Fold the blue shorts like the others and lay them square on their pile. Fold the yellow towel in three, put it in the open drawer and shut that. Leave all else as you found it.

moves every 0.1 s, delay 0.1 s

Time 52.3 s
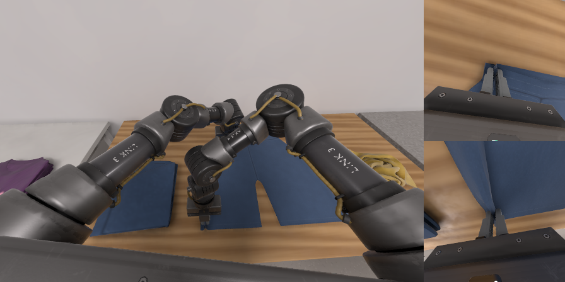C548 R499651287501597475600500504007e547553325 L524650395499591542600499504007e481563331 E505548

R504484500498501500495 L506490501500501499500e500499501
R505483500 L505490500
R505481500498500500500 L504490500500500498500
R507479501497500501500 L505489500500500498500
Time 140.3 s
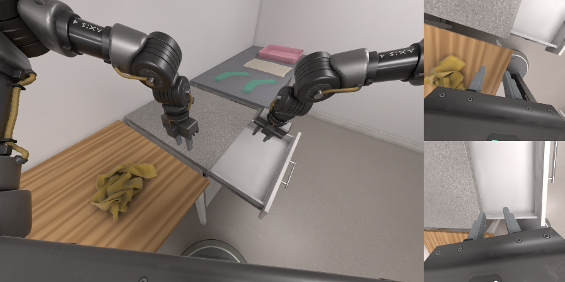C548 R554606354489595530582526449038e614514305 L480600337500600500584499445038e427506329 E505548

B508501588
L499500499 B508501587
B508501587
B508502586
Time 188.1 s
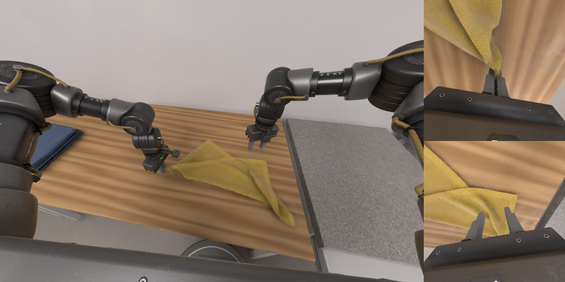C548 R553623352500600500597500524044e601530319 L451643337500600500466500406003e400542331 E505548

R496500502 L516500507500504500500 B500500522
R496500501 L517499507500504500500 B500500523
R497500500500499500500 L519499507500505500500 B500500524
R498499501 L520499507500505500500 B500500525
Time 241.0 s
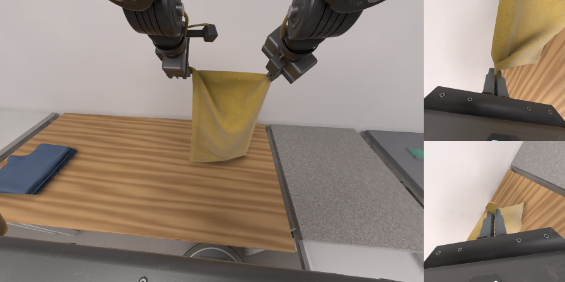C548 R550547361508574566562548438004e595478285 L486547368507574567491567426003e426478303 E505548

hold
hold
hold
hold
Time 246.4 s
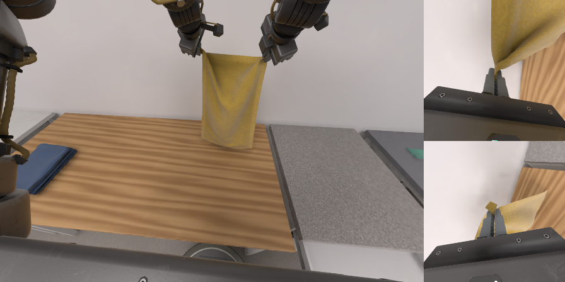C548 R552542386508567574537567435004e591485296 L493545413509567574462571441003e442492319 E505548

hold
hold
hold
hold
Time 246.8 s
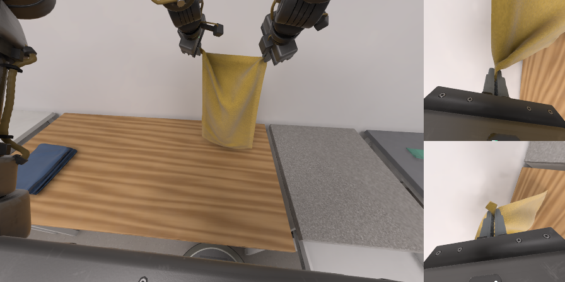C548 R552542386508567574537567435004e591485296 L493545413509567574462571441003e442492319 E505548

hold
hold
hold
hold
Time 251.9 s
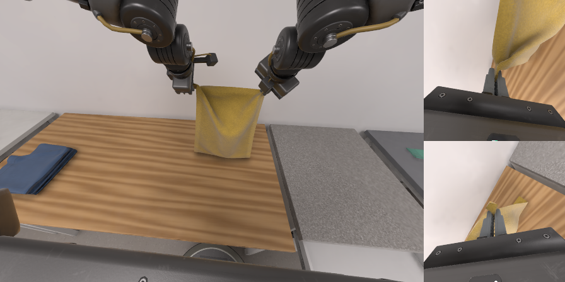C548 R551565368507577564563546437004e594486296 L487565375508577563492564423003e428488314 E505548

R497522474494500500500 L497522474494500500500
R497523474494500500500 L497523474494500500500
R497523473494500500500 L497524473493500500500
R497524473493500500500e497502503 L497524473493500501500
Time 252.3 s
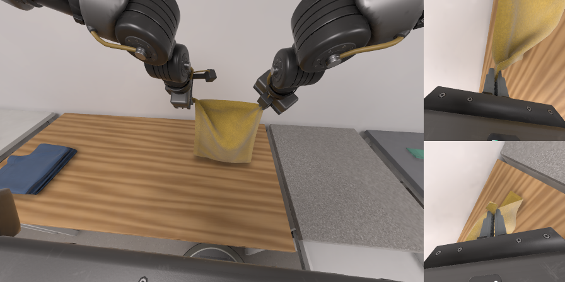C548 R550573358507581558563542434004e594487297 L486573365507581558491559419003e428489315 E505548

R498524473493500501500e496502503 L497523473493500501500
R498523473492500501500 L497523473493500501500
R497523473492500501500 L497523473492500501500
R497523473492500500500 L497524473492500501500
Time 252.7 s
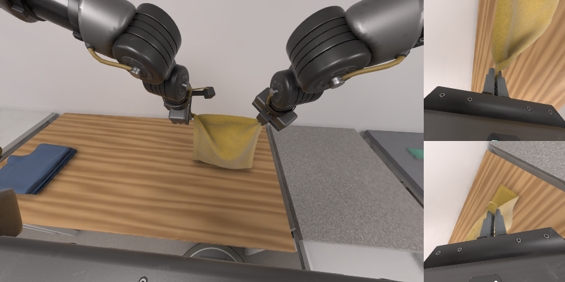C548 R549582347505586551562537431004e594488298 L485582355506586551490552415003e429491317 E505548

R497524474491500500500 L497524474491500501500
R497523474491500500500 L497523474491500501500e505506506
R497523474491501501500 L498523474491500501500e505506506
R498523474491500501500 L498522474491500501500
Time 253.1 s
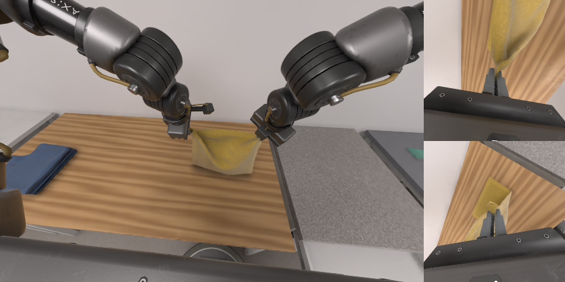C548 R548591338505591542562530428004e592491301 L484591345505591542490542410003e430494319 E505548

R498522476491500501500 L498522476491500501500
R498521477491500501500 L497521477491500501500
R497521478491500500500 L497521478491500501500
R498520478491500500500 L497520478491500501500
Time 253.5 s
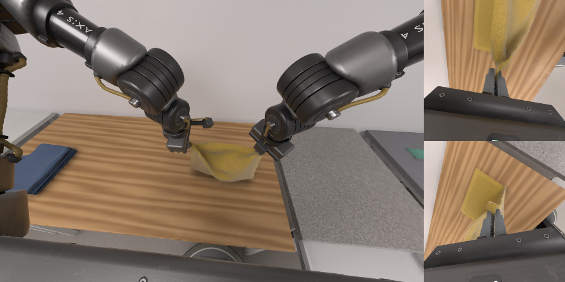C548 R546600328503595532562523425004e592495305 L483600336504595532489532406003e432497322 E505548

R498519479491500500500 L498519479492500501500
R498518479492500501500e498511508 L498518479492500500500
R498518480492500501500e497511508 L498518480492500500500
R498517481492501501500 L498517481492500501500
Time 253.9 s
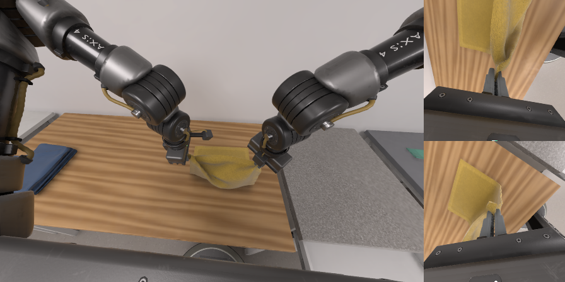C548 R546607320502598521562515423004e591500309 L482607328503598521489522403003e433502326 E505548

R498516483492501500500 L498516483492500501500
R498515484492500500500 L498515484492500501500
R498515485493500501500 L498514485493500501500e502510506
R498514485493500501500 L498514485493500501500e503510505
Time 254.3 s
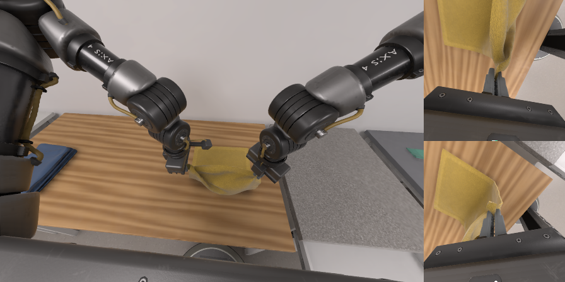C548 R545614313502599511561508421004e590505312 L481614321501599511489511401003e434508329 E505548

R499513485493500501500 L499513485493500500500
R499512486493500500500 L499512486493500500500
R499511487494500500500 L499511487494500501500
R499511488494500500500 L499511488494500501500
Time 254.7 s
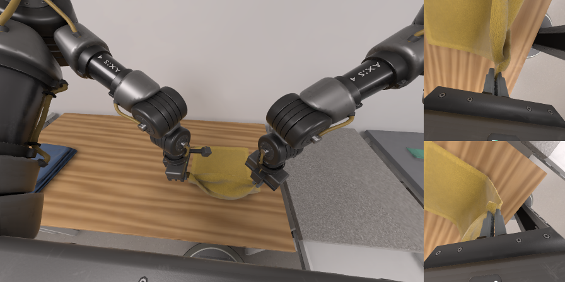C548 R544619308500600503561502421004e590510315 L480618315501600503489503401003e434512331 E505548

R499511488494500500500 L499511488494500501500
R499510489494500501500 L499510489494500500500
R499510490495500501500 L499510490495500500500
R499510490495501500500 L498510490495500500500
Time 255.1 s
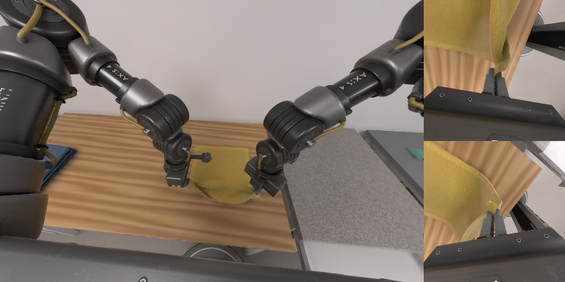C548 R544623303500600495561496421004e590514317 L480623311499600495489495401003e435516333 E505548

R499509490495500500500 L499509490495500501500
R499506493496500500500 L499506493
L500502497498500500500
hold
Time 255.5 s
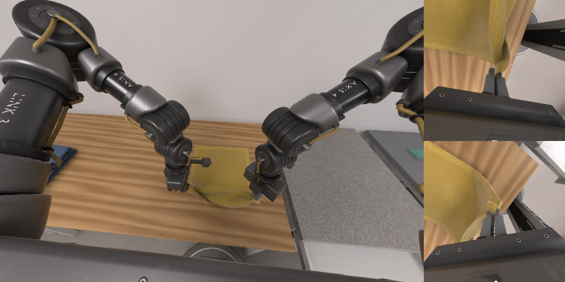C548 R543626300499599490561492421004e591519319 L479626307499599490489490401003e435520335 E505548

hold
hold
hold
hold
hold
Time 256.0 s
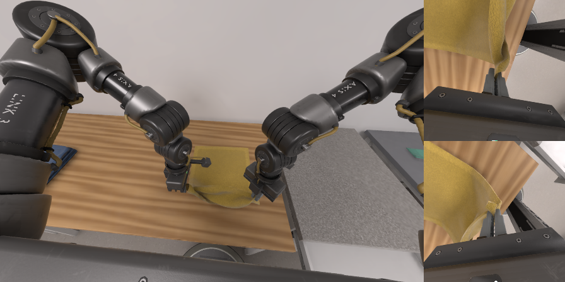C548 R543626300499599489561492421004e591519319 L479626307499599489489489401003e435520335 E505548

hold
R500504499 L499505499
R500509498 L499509498
R501513498501500499500e495509506 L499513498501500500500
R501513499e492509505 L500513499
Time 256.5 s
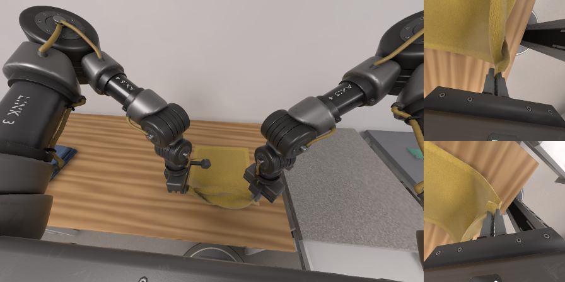C548 R543628300499599489561492421004e591520320 L479628307499599489489489401003e435522335 E505548

R501514499502500500500e493510505 L500514499502500500500
R500515499502500500500 L500515499502500500500
R501516500503500500500 L499516500503500500500
R501517501503501499500 L499517501503500500500
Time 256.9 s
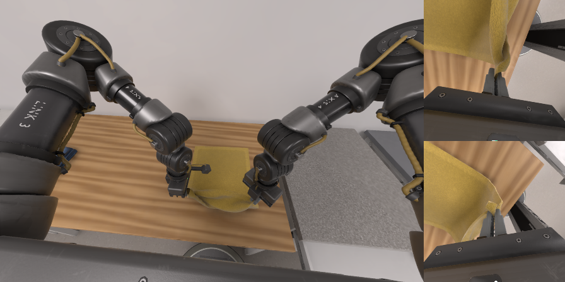C548 R543634299499600492561494421004e588525322 L479634307499600492489492401003e437527337 E505548

R501517504505501499500 L500517504505500500500
R500518507507500499500 L501518507507500499500e514513502
R501518513511500499500 L501519512510500499500e516513502
R502519519513500498500e490522507 L502519518513500498500
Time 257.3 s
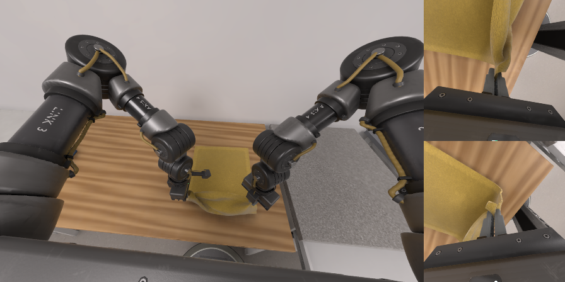C548 R544641301500600500561500421004e585531324 L479641309500600500489500401003e441533338 E505548

R503519524515500498500e491529506 L503518523515500498500
R503519526515500498500e492529506 L503518527516500498500e511524503
R503518527515500499500e492529504 L503518528515500499500e505530504
R503516528515500499500e497528503 L503517527514500499500
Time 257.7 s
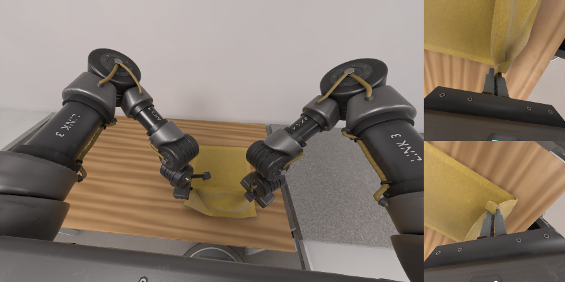C548 R545648310503598518561513422004e582541326 L480648318502598518489518402003e446539339 E505548

R502516527514500499500e497527502 L503516527514500499500
R503514527513500499500 L503514528514500498500e502524501
R503514528512500499500 L503513528513500499500e495530502
R503513527512500499500 L502514527511500499500e493528499
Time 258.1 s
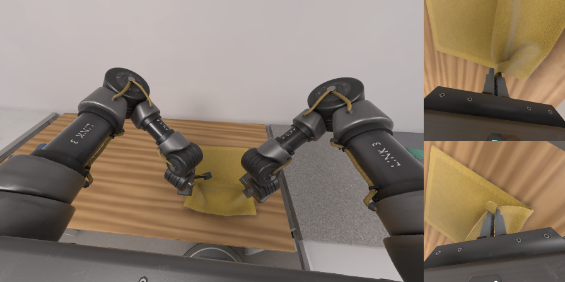C548 R546655321504594535561525425004e580550327 L481655328504594535489535407003e447549340 E505548

R502513526511500499500 L502513526511500499500e499520501
R502513524510500499500 L502513525510500498500e499515499
R503513522509500499500e507522498 L503512522509500499500e499516500
R503512521508500499500e513526497 L503512520508500499500e493521498
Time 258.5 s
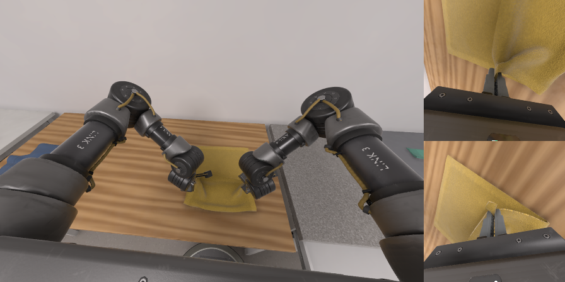C548 R547659330506588547562533429004e580556327 L483659338505588547490547412003e446558340 E505548

R503511518508500500500 L503511518507500499500e488523498
R502511516507500500500 L501512516506500499500e488522497
R500509515506500500500e507515497 L501510515506500499500e490519497
R501509514505500499500e510516496 L501509513505500499500e490518497
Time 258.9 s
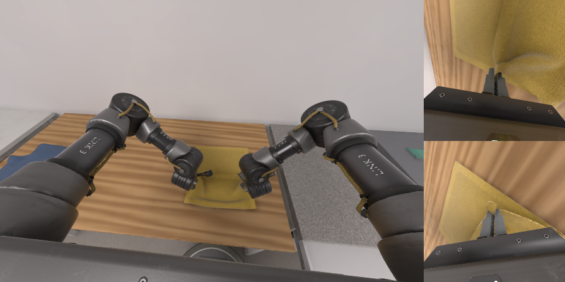C548 R548664337507583555562539432004e583564326 L483664345506584554491555417003e442566339 E505548

R502508512505500500500e512516495 L501508512505500499500e489516498
R502508511504499500500e511515495 L501508511504500500500e490514497
R501507510504499500500e512514495 L501507510504500500500
R501506509503500500500e510512495 L501506510504500500500
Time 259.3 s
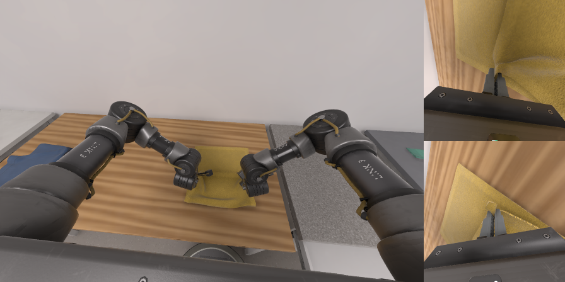C548 R549667342507580559563542434004e587570324 L484667350506581559491559420003e438572338 E505548

R500504505502500500500
hold
L500500500
R500499500501500501500
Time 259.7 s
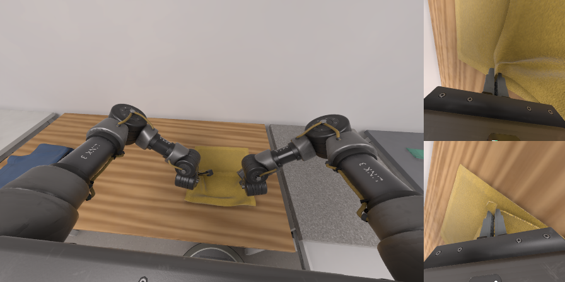C548 R549669344508579561563543435004e589574323 L484669352506579561491561422003e438574338 E505548

hold
hold
hold
hold
hold
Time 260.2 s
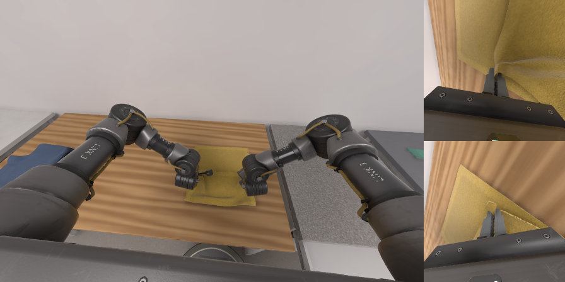C548 R549669344507579561562544436004e589574323 L484669352506579561491561422003e438574338 E505548

R500502501e504505498 L499501502501501499500e492503498
R501504502e508508496 L499503504e486507498
R501506502e511510495 L498505505e484509498
R501505502e511509495 L498505505e486508498
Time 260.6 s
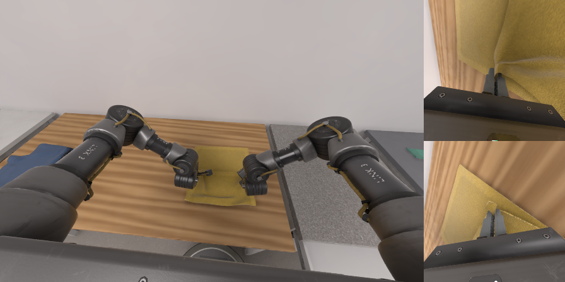C548 R549670345507579561562544435004e591575323 L484670353507579561491562422003e435575338 E505548

R501504502 L498503504
R500501501501499501500
R500500500
hold
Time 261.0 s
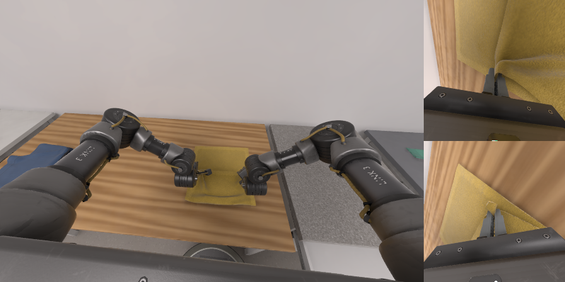C548 R549671345507579561563545436004e593577321 L483671354507579561491562422003e432577337 E505548

hold
R500500500500500500510 L500499500500500500510
R500499500500500500513 L500499500500500500515
R500498500 L500498500
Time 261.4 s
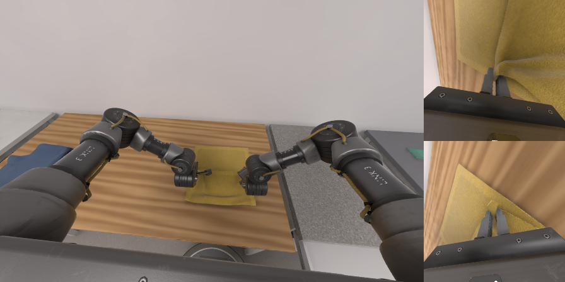C548 R549671345506579561563545436017e594577321 L483671354507579561491562422015e432577337 E505548

R500498499500500500509 L500498499500500500508
hold
R500499500 L500499500
L500499500
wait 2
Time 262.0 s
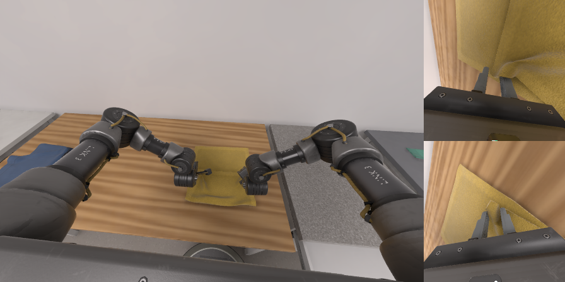C548 R549670345506579561563545436026e594577321 L483670354508579561491562422026e432576337 E505548

hold
R500495495 L500495496
R499490491500500500503 L499490491500500500503
R498487487500500500503 L499486488
R498486487e481492505 L499485487500500500504
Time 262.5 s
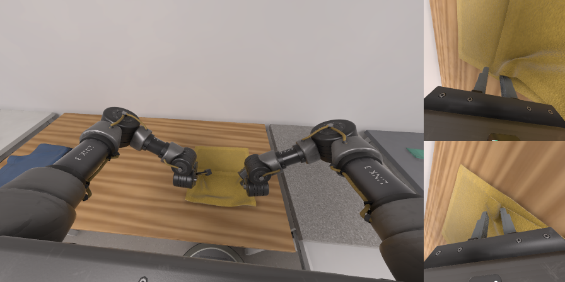C548 R549668343506579561563545436029e594576321 L483668352508579561491562422027e432576337 E505548

R498485488e474484508 L499485488
R499484490e471478511 L499485490e516488503
R500485494e476478508 L499485494500499500500e517483505
R501485497500501499505e482478506 L499485497500499500504e517480506
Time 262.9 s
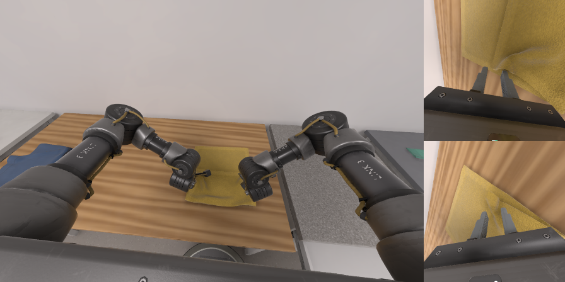C548 R549662339506579562563545436029e586571324 L483662347508579561491562422030e436574338 E505548

R501484499499501499500e486475505 L500485499499498499500e515476505
R500483500498500500500e489471505 L500484500498496498503e514470504
R500483501497500500500e497472503 L499483501497494497500e513467504
R500483501496500500505e506476501 L499483501496492497500e512468503
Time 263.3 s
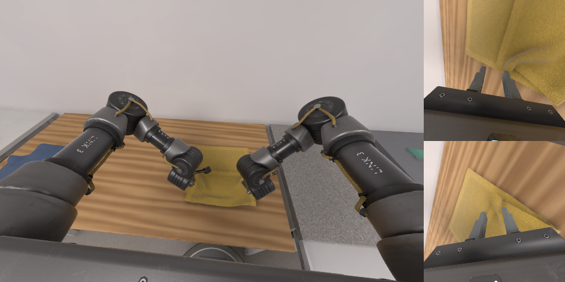C548 R549656338507579560562544435034e580562327 L482656347507579560495561421037e441565340 E505548

R501483502494500500500e515478499 L499483502494490496500e502470502
R501484504493499500500e520478498 L500483503493487495505e495477501
R502485506492499500500 L499485505492485494500e487482500
R501486508492499501505 L499486506492484493500e484485500
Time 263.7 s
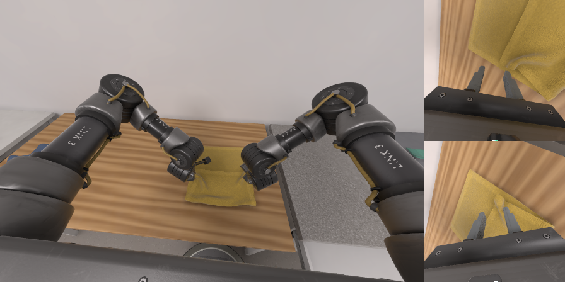C548 R549649339507584554563539432039e584553327 L482649348504584555510554417042e443553341 E505548

R502488510491500501500 L497488509491483492500e480486500
R502490512491500501500 L499490510490483492504
R502492513491499501500 L499493511490483492500
R502492515491499501503 L500492512491483492500
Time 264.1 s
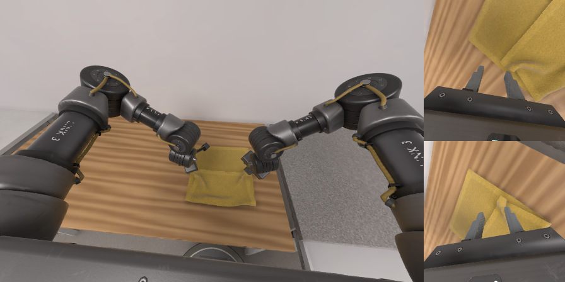C548 R550645343506590544563531429044e593546325 L482645351501590544534541416046e436548340 E505548

R504495514492499500500 L499495511491484493500
R503496514492499500500 L499496512492485493503
R504498514493500500500 L499498512493486494500
R503498514493500501503 L499499511493487494500
